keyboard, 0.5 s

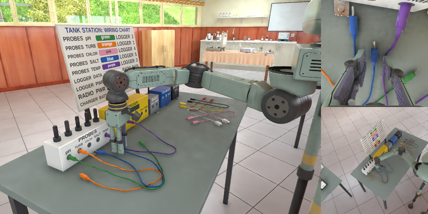R -149 406 709, 0 100 0, 34 0 94, 33. Base. Camera 436, 0 34 94, 100 0 0

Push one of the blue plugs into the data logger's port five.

> f9 x3
